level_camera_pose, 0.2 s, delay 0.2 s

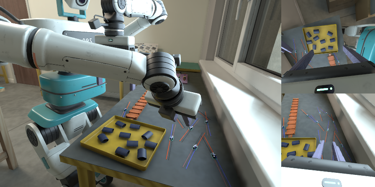R 140 242 434, 40 70 59, 82 1 -57, 34. L -87 161 538, 0 100 0, -92 0 39, 128. Base. Camera 378, 1 34 94, 100 -3 0
R535561358540570559582501443034 L478540384500600500408500539128 B500500500

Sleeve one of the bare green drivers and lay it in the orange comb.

R542568360542567561582500443034 L475549382500600500401500513088
